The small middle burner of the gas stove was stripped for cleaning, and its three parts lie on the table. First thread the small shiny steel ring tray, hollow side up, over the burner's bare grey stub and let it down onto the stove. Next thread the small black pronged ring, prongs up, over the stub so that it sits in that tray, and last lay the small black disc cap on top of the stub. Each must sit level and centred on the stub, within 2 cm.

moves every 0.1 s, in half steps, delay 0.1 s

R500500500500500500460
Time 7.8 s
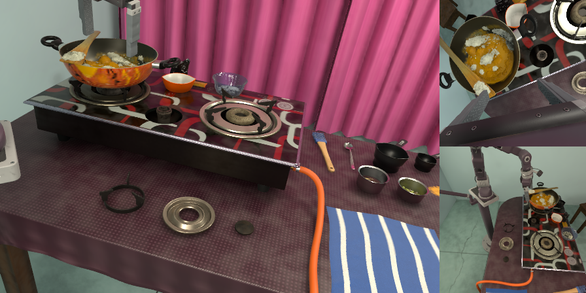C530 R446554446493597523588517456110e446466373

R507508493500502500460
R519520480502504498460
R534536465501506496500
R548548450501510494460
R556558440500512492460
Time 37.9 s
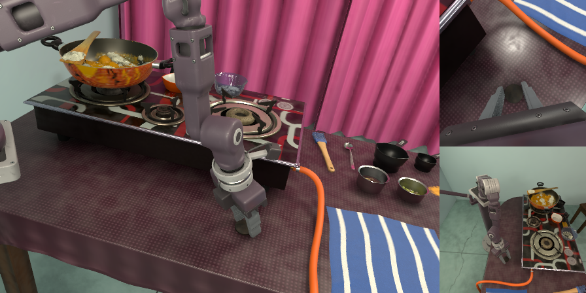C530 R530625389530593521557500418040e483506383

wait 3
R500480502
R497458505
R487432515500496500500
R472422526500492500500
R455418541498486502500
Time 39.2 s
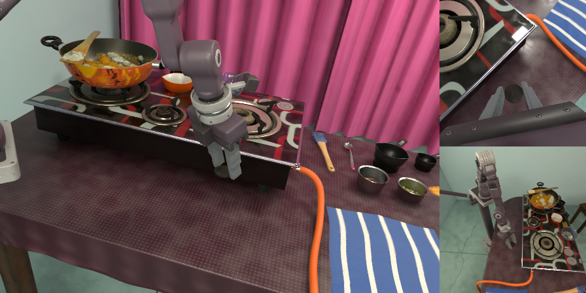C530 R514597404526594523569499428040e467482381

R424444570499476504500
R420450572499476504500
R415460575497476505500
R413468578497476505500e468480514
R411478580497476505500e470484532
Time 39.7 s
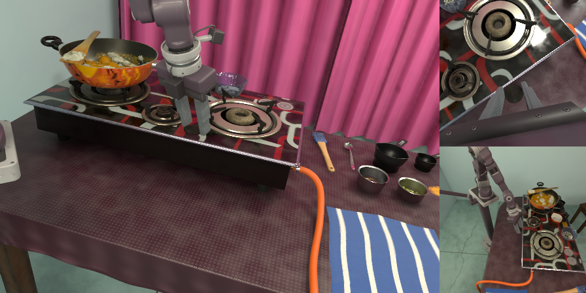C530 R496585421519595525581499442040e456472375

R411484580499478504500e473488538
R416494573499480504500e480494536
R427498565498482502500e488500535
R443502552498484502500e493502530
R460502536498488502500
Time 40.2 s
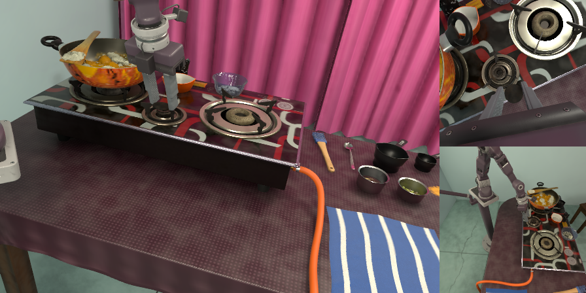C530 R477582438513596525590499456040e450469384

R477502521
hold
hold
hold
R510502520
R518504541
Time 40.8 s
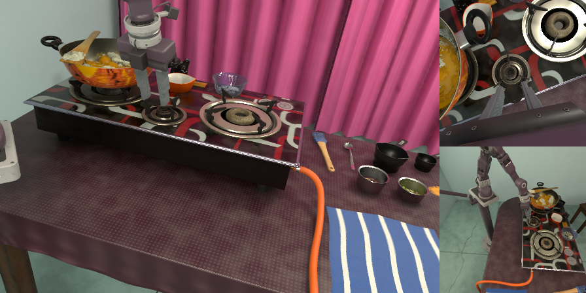C530 R473582441511596525592500460040e449470386

R523508557
R523512555
R518522539
R510530520
R503530506
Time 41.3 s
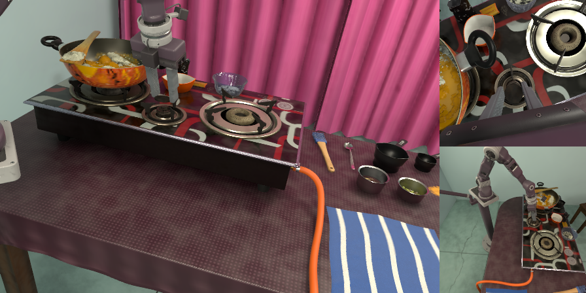C530 R477585452511596525592500460040e456476392

R500524500
R500516498
R500510500
R503506504
R503504507
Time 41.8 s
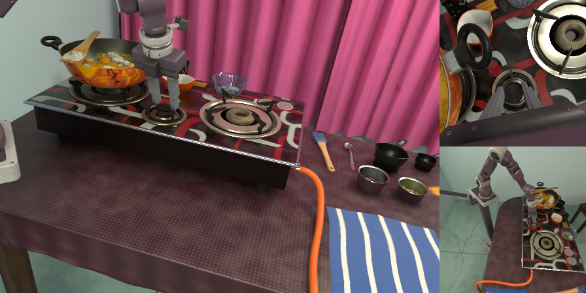C530 R478590453511596525592500460040e456478397

R503502506504500497500
R498506500507500497500
R495508495509500496500e424480561
R495504495509500496500e408484575
R497502496509500496500e418494571
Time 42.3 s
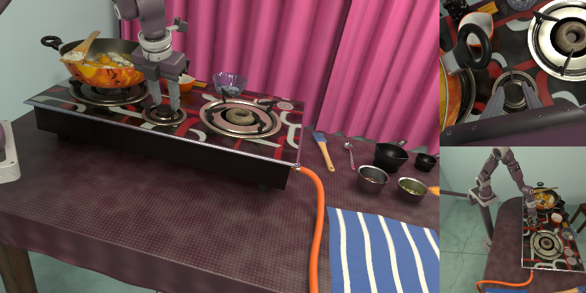C530 R478591453513595530592500460040e450477402

R502500500507500495500e446502549
Re472504526
hold
R502502500
hold
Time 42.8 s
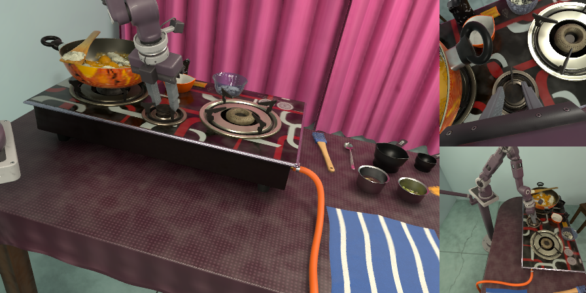C530 R478591453515593534592500460040e438476412

R502502500500500500510
R500502500500500500509
hold
hold
hold
hold
